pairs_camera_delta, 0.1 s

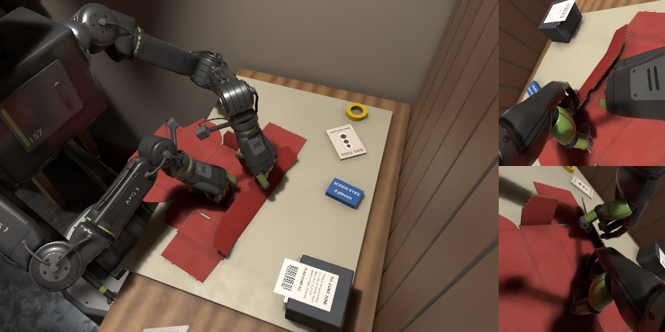R -93 68 1043, 0 58 82, 100 -2 2, 27, tips 16 17 106, 16 76 106, 6 44 74, -10 40 66, -21 39 59. L 3 19 1029, -9 42 90, -59 -75 29, 28, tips 16 -17 107, 16 -77 105, 6 -44 75, -10 -40 66, -22 -39 59. Base. Camera 895, -3 -58 -81

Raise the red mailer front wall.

R: position x=-2 y=+11 z=+12 rotation rx=-0.6 ry=-1.7 rz=+1.5 grip=+7 thumb thumb_x=+1 thumb_y=-1 thumb_z=+0 index index_x=-2 index_y=+14 index_z=+7 middle middle_x=+0 middle_y=+0 middle_z=+0 ring ring_x=+0 ring_y=+0 ring_z=+0 little little_x=+0 little_y=+0 little_z=+0 | L: position x=-5 y=+3 z=+10 rotation rx=+1.2 ry=-0.6 rz=+1.2 grip=-3 thumb thumb_x=+0 thumb_y=+0 thumb_z=+0 index index_x=+0 index_y=+6 index_z=+3 middle middle_x=+0 middle_y=+0 middle_z=+0 ring ring_x=+0 ring_y=+0 ring_z=+0 little little_x=+0 little_y=+0 little_z=+0 | base forward=+0 left=+0 turn_left=+0.0
